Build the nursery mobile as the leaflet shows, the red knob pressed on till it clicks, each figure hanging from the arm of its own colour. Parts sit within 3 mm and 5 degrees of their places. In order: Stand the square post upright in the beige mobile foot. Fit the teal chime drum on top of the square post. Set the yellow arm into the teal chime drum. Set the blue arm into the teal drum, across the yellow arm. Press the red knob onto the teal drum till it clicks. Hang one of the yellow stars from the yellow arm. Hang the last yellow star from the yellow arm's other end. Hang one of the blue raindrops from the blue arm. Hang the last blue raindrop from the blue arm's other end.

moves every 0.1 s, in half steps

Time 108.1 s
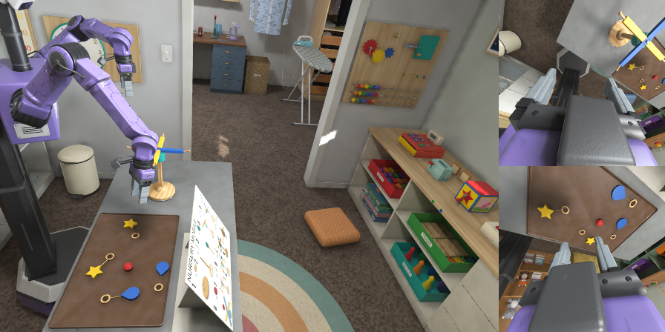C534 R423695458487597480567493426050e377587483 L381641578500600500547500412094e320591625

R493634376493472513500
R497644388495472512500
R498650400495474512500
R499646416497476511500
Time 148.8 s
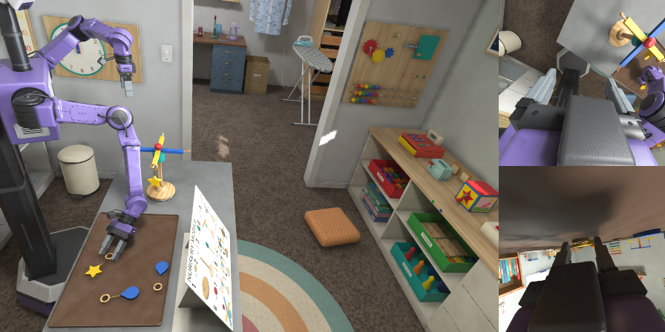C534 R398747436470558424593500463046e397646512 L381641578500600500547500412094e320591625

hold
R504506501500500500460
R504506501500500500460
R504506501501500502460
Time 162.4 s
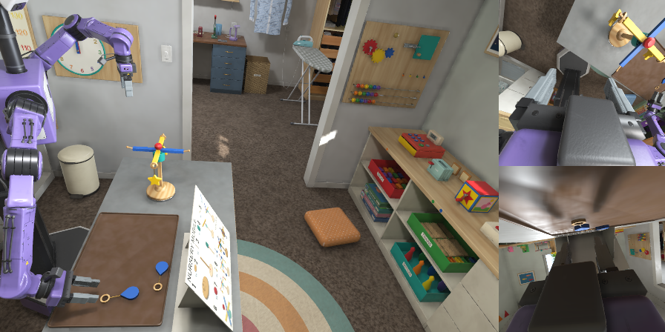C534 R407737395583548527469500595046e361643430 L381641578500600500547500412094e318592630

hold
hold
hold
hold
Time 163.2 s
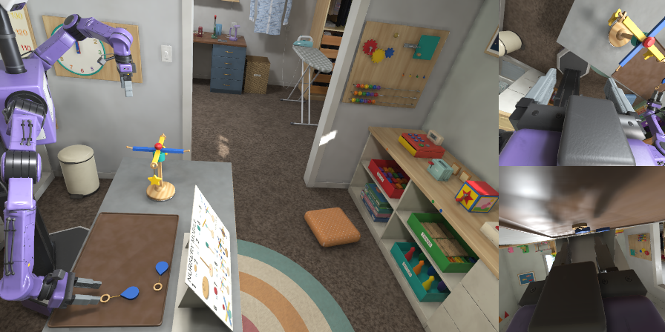C534 R408740396583548527469500595046e360644429 L381641578500600500547500412094e318592630

R531544511
R526538509
hold
R511514501500502500500
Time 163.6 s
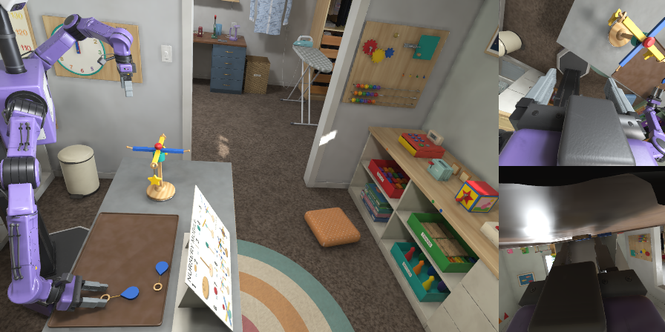C534 R412745397583548527469500595046e358650429 L381641578500600500547500412094e318592630

R504508501
hold
hold
R504506501
R504508501
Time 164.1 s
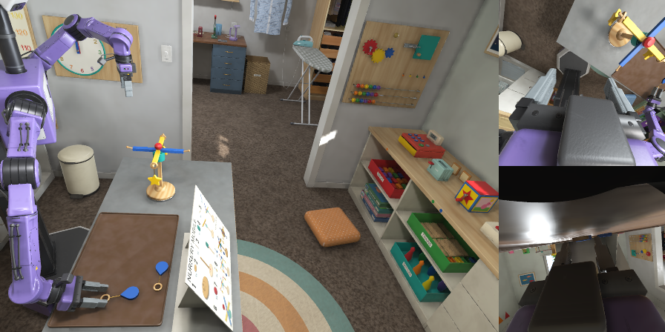C534 R412746397583548527469500595046e358650429 L381641578500600500547500412094e318592630

R507510502
R507512502
hold
hold
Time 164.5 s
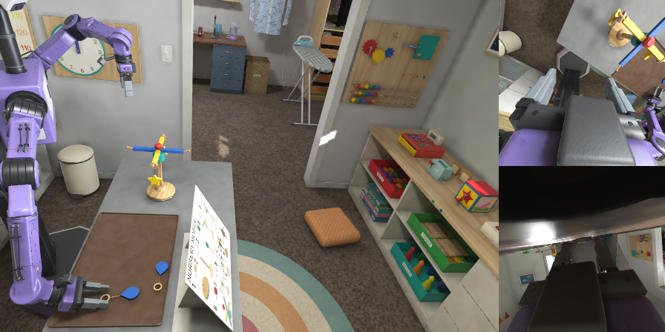C534 R412747397583548527469500595046e357651429 L381641578500600500547500412094e318592630

hold
R503504501500500500460
R503504501500500500460
R503504501500500500469
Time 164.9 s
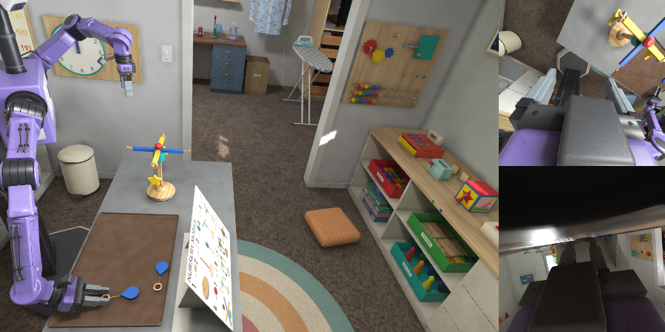C534 R412747397583548527469500595029e357651429 L381641578500600500547500412094e318592630

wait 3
R503492501
R503480501
R501460502
R503446501
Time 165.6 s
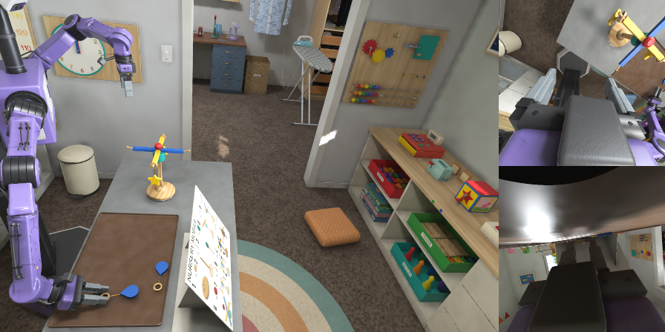C534 R412744397584548527469500595029e359648429 L381641578500600500547500412094e318592630

R501444502
R503454503
R503472501
R503488501
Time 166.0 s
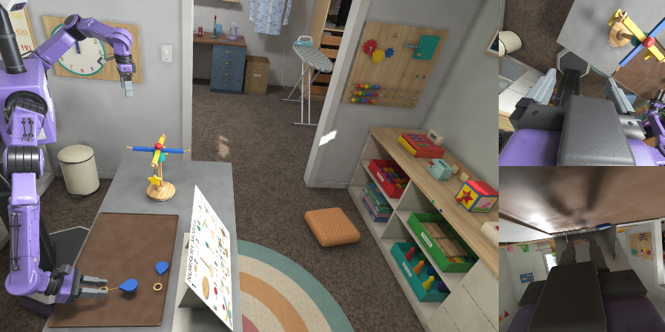C534 R412736398583548526469501595029e362640430 L381641578500600500547500412094e318592630

hold
hold
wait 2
R505502503
R509502508501498502500
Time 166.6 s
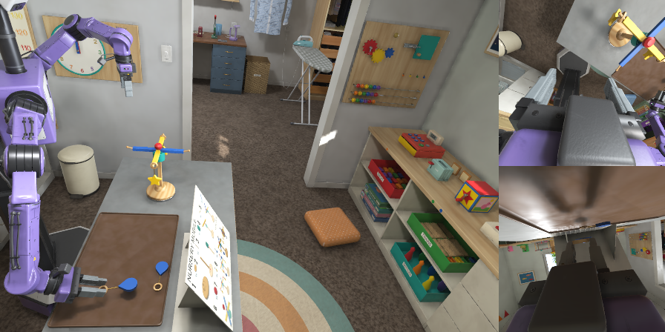C534 R412735398583548527469500595029e363640431 L381641578500600500547500412094e318592630

R518498517499492504500
R531494532498486507500
R545488549497478509500
R556482566495470512500
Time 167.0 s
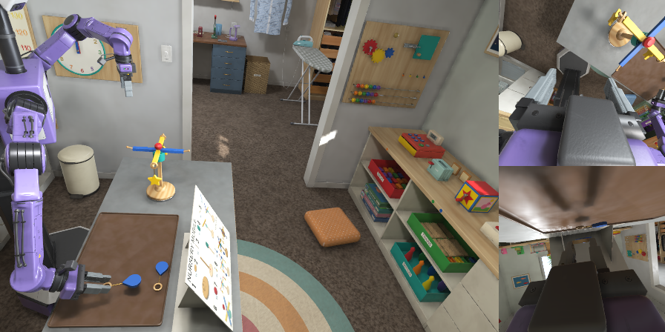C534 R415734401581551531464500593029e364637431 L381641578500600500547500412094e318592630

R568474584494462514500e534452527
R576468602491454518500
R580462617486446521500
R581454634482438522500
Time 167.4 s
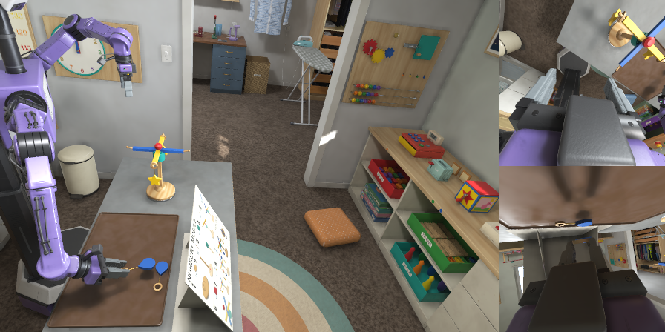C534 R426729415568558545445500583029e370630436 L381641578500600500547500412094e318592630

R581448647477430526500e555420571
R576440657469422528500e555414583
R571436662461414529500e552412595
R563430663451406526500e548410609
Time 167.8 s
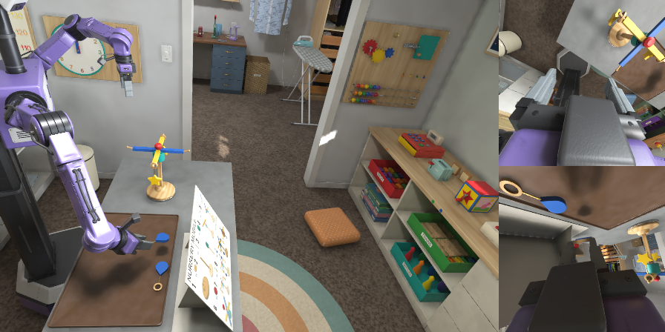C534 R438720438538573556417501556029e380618448 L381641578500600500547500412094e318592630

R559426662441398520500e539410620
R555424657435392514500e529412627
R553422651428388505500e514414627
R553420643427388495500e500414621
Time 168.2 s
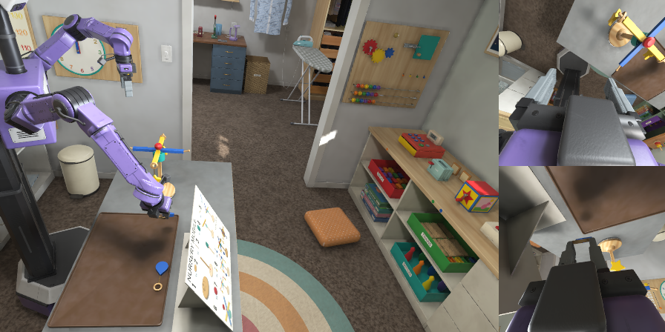C534 R446708463503592540400502503029e387607468 L381641578500600500547500412094e318592630

R557418635428388485500e483416608
R559416630434390476500e470418591
R563414629442394468500e459422571
R566412630451398463500e453428552
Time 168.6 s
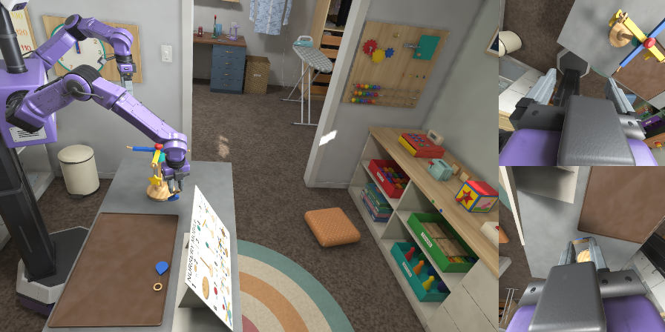C534 R454695484499600504416501446029e387598485 L381641579500600500547500412094e318592630

R567410634460402460500e452434536
R565406641469406459500e453442523
R561402649477408459500e457448516
R551402650486414460500e465458515
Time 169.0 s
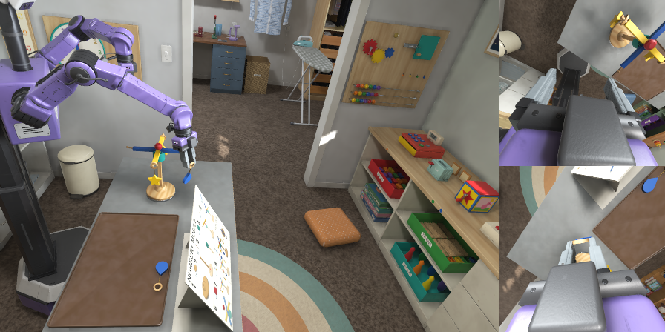C534 R464680509522597488453500412029e382592488 L381642581500600499547499412094e319591626

R539406645493422464500e472468517
R526416638497432470500e480476523
R516426633499444475500e485482526
R511440622498456480500e490486528
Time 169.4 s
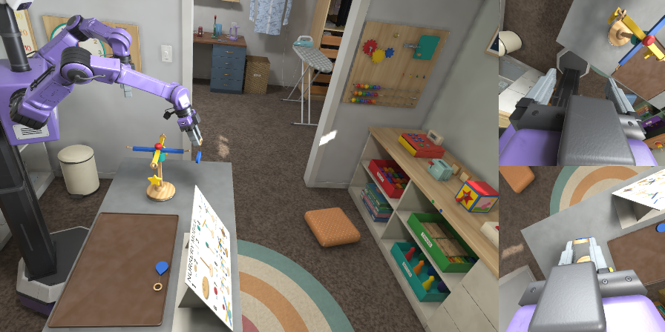C534 R468666529542591497490502400029e380590487 L380641576500600500547500412094e319591625

R505454605500466485500e492488530
R503470579499476490500e491488526
R503484549500484494500
hold
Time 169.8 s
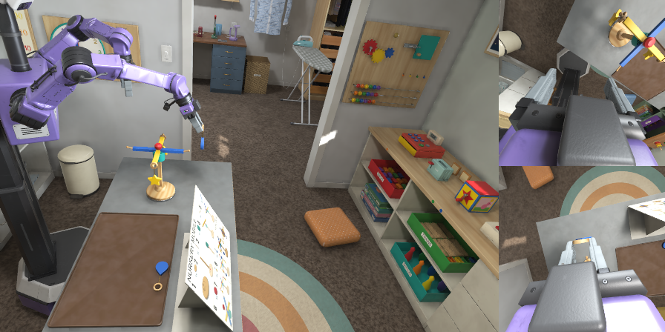C534 R468660544548588503506500400029e381590488 L381641579500600500547500412094e319591626

R504498501502496499500
hold
hold
hold
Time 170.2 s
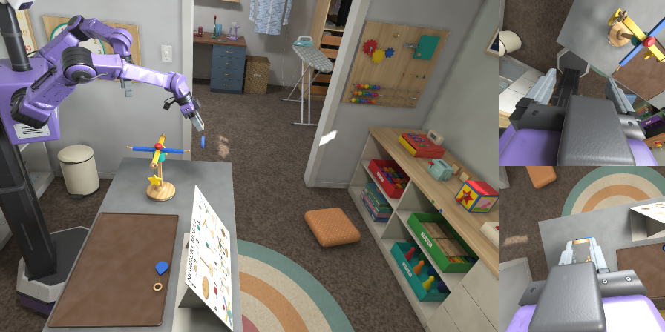C534 R468659544548587505508501400029e381590487 L381641577500600500547500412094e320591625

hold
hold
R504504505
R505504503
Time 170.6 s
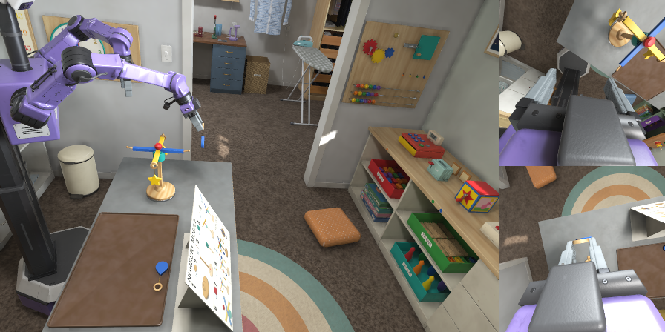C534 R468659545548587505508501400029e381590487 L380641578500600500547500412094e319591625

R504506501
hold
hold
hold
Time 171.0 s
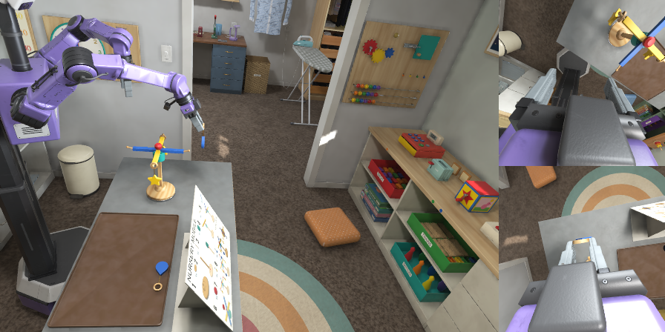C534 R469659544548587505508501400029e381590488 L381641577500600500547500412094e320591625

hold
R491504499
R477510494
R464530490
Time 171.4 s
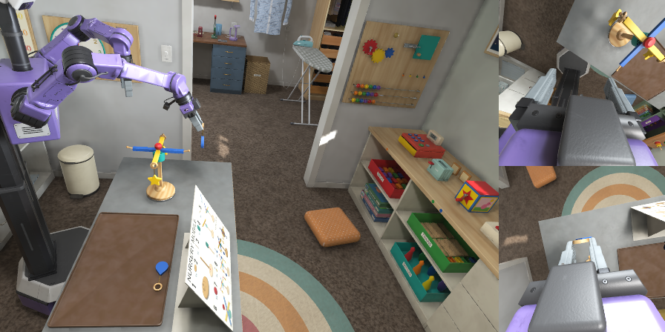C534 R467660545548587505508501400029e380590487 L381641578500600500547500412094e320591625

R457554490
R462588493
R474614496e501498552
R484628497e511508563
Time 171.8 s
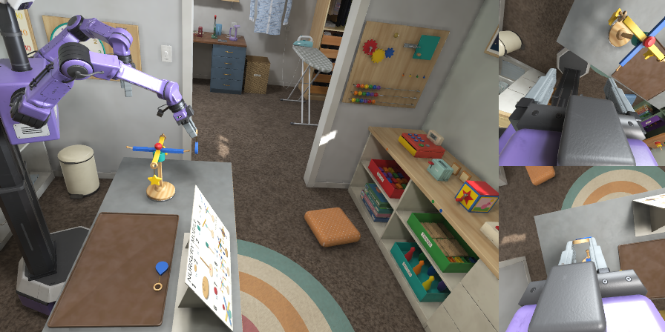C534 R461670544549587505508501400029e379588488 L380641578500600500547500412094e320591625

R491630499e515516569
R495608497
R495582497
R497548499
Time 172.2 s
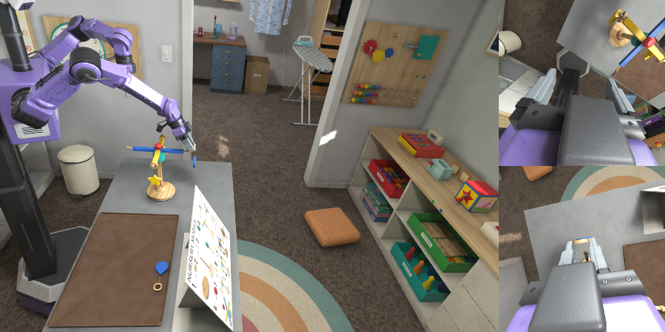C534 R460688544548588505508501400029e383592494 L381641578500600500547500412094e320591625

hold
hold
hold
hold
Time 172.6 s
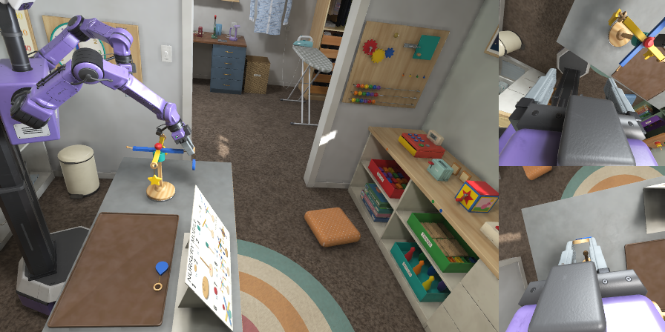C534 R459691544548587505508501400029e383593495 L381641578500600500547500412094e320591625

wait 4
R503500495
R502500493
hold
hold
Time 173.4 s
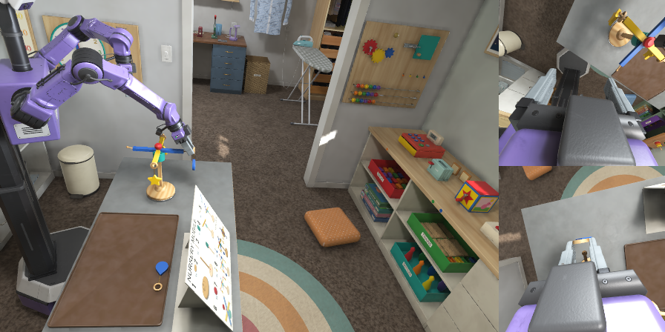C534 R459690543548587505508501400029e383593495 L381641578500600500547500412094e320591625

R503502497
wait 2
R499502496499500498500
R492504494501500496500
R479504494
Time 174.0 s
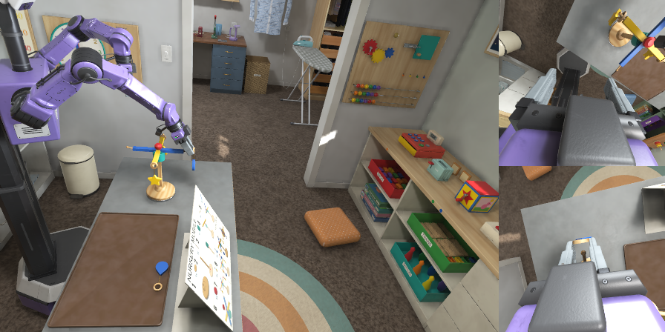C534 R459690543549587505508501400029e383592495 L381641578500600500547500412094e320591625

R470506492
R465506494501500497500
R467508494
R472508496
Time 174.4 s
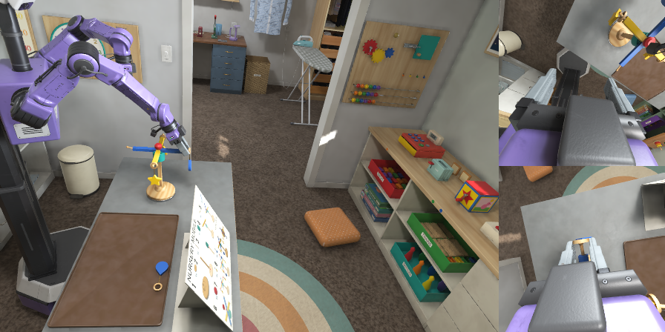C534 R453691542551586505508501400029e379588498 L381641578500600500547500412094e320591625

R477512494
R487512498
R493512498
R499510498
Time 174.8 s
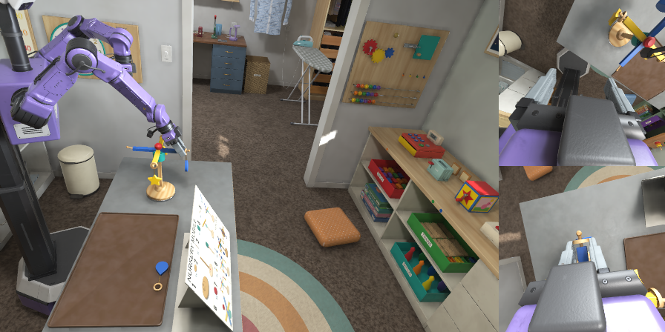C534 R450692542551586505508501400029e377587501 L381641578500600500547500412094e320591625

hold
hold
R504502499
hold
hold
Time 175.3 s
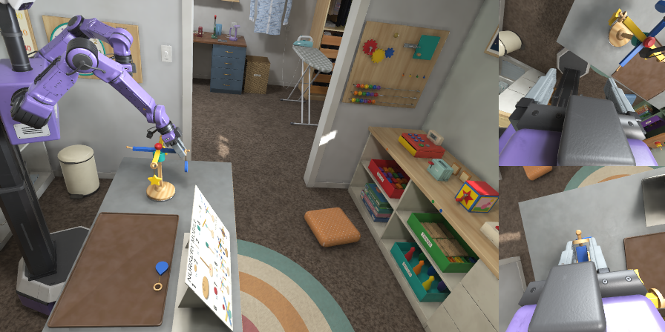C534 R450693542551586505508501400029e377587502 L381641578500600500547500412094e320591625

R504502499500500500517
hold
hold
hold
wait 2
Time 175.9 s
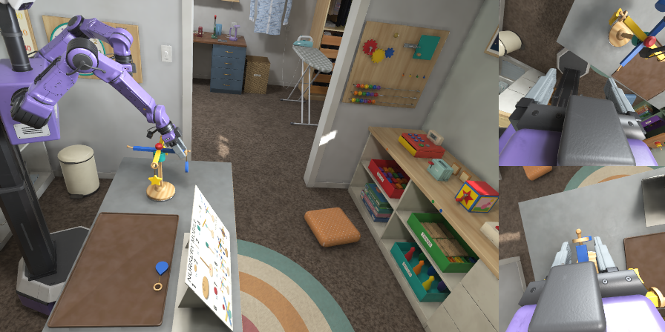C534 R450693542551586505508501400046e377587502 L381641578500600500547500412094e320591625

hold
hold
hold
hold
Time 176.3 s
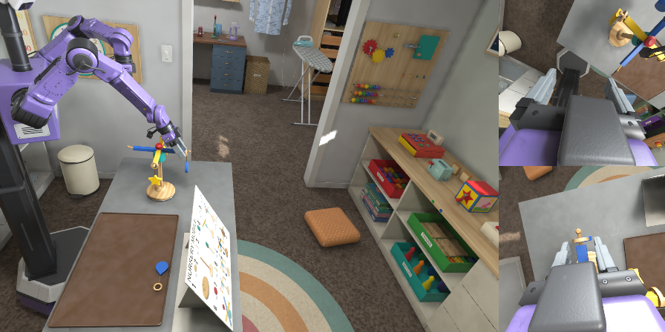C534 R450693542551586505508501400046e377587502 L381641578500600500547500412094e320591625

hold
hold
hold
R499494498
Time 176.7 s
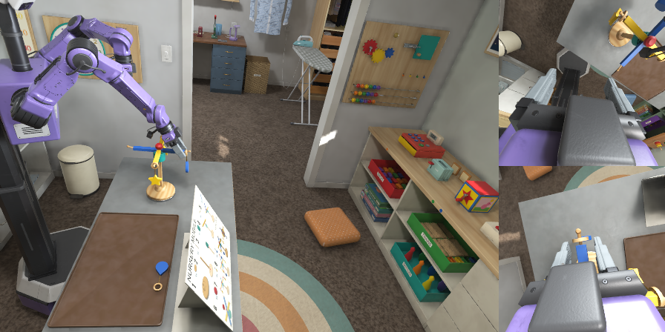C534 R450693542551586505508501400046e377587502 L381641578500600500547500412094e320591625

R495484497e480480508
R489468497e470472499
R484454497
R482440495
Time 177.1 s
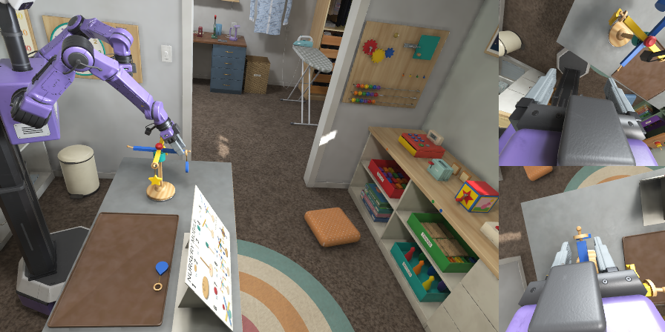C534 R448688542551586505508501400046e375585499 L381641578500600500547500412094e320591625

R484428497
R492416496
R506406498
R516398499e467478468
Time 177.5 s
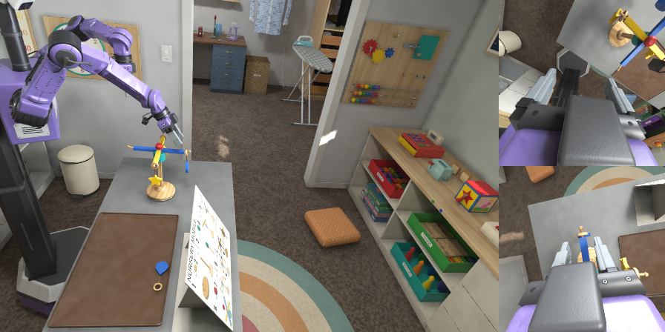C534 R447675542551586505508501400046e370580491 L381641578500600500547500412094e320591625

R523398499
R521414500
R518434498
R512462498
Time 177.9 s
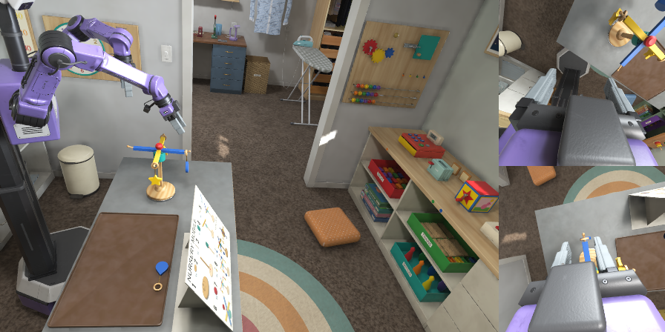C534 R449661542551586505508501400046e368580484 L381641578500600500547500412094e320591625

hold
hold
R504500499
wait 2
B500500502
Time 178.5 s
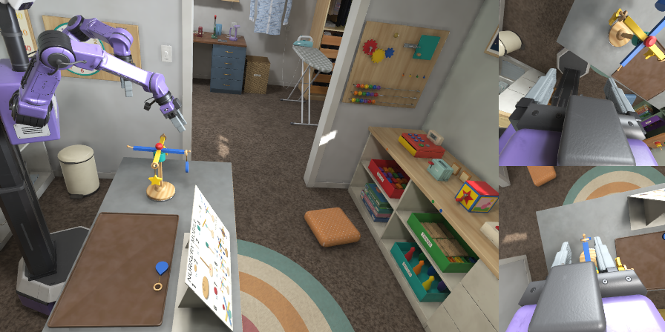C534 R450660542551586505508501400046e368579483 L381641578500600500547500412094e320591625

B500500508
B500500517
B500500528
B500500538
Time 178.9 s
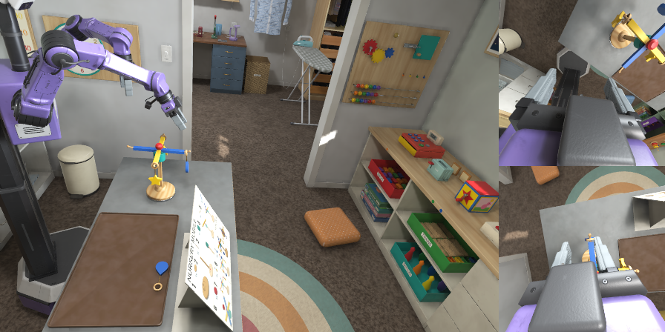C534 R450660548550586507512501401046e370579486 L379641581500600500550500414094e316591626

R503500501 L505500503 B500500547
R503500503 B500500554
B500500562
L504500501 B500500569
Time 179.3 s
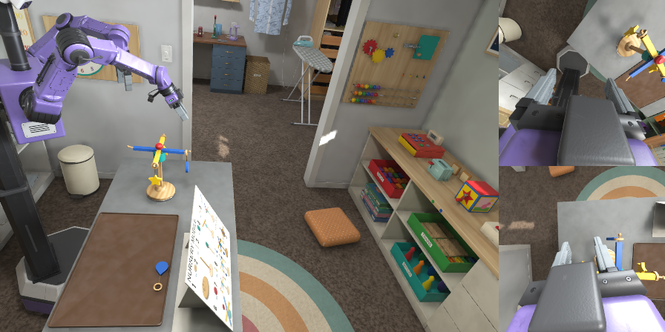C534 R447660573549586514526501403046e377579500 L372641595500600500562500422094e304591630

B500500575
R502502499 B500500579
B500500583
R502502499 B500500587
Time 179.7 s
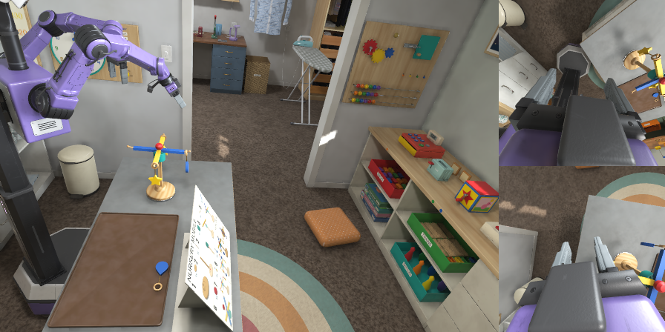C534 R436660607545586524546501411046e383579521 L358641613500600500578500437094e284591633

L504500501 B500500589
B500500590
R490494507 B500500589
B500500589
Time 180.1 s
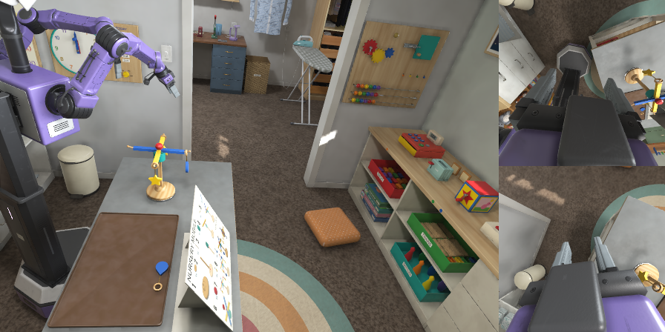C534 R419661640536586535566503425046e381578548 L343641627499600501591502458094e255591632

L464500519 B500500587
B500500583
B500500579
B500500574
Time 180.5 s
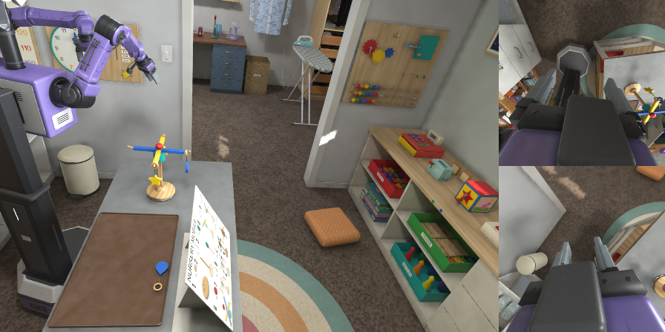C534 R384659673530586541582500443046e376578570 L313641643501600499598498480094e234591624

B500500567
R525502480 B500500558
B500500550
B500500542
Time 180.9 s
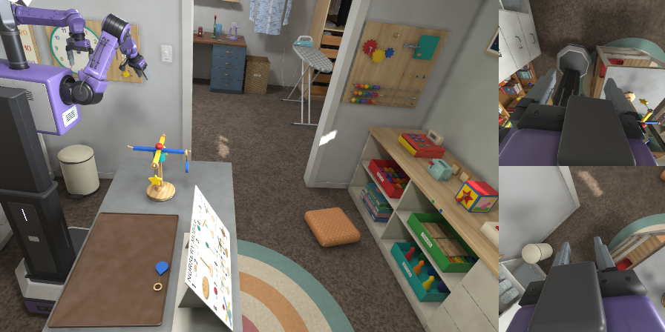C534 R367661687520586546590502457046e371577583 L302642645499600500600501496094e220590614

L479498492 B500500534
B500500525
R505498490 B500500514
R519504494 B498500504
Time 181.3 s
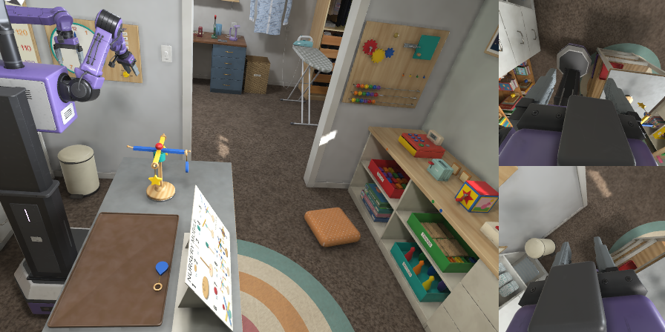C534 R351659692518586548593501464046e366576589 L289641645501600500600499504094e214590608

L519506500 B490500499
L511506503 B477500499
B463500500
B451500500
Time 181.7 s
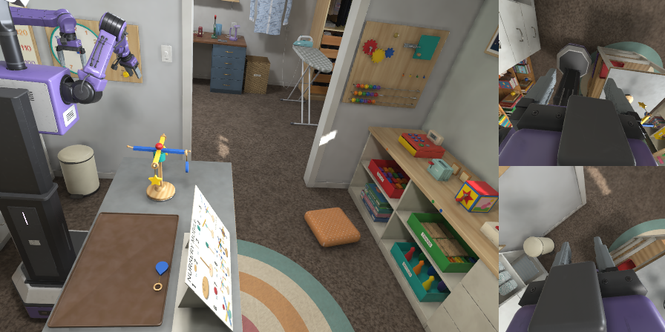C534 R355662687517587547593501464046e367576581 L293642641500600499600500504094e215590601

B442500500
B435500500
R506498492 B431500501
B431500500
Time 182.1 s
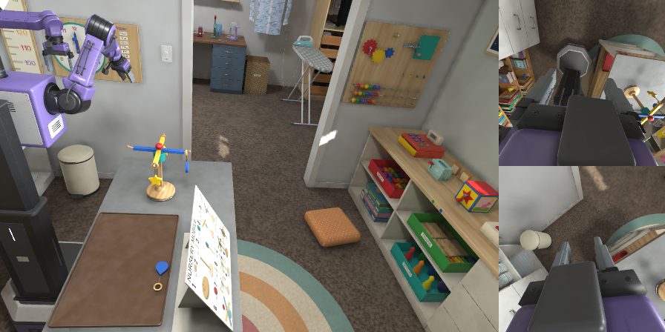C534 R355659659517586548593501464046e368576556 L293641612500600500600500504094e216590576

B435500500
B442500500
B451500501
B462500501
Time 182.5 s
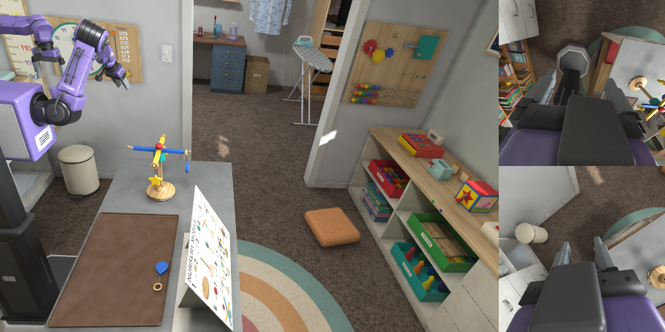C534 R356659635517586548593501464046e369576533 L294641589500600500600500504094e217590553

B476500500
B490500499
B498500495
B501500488
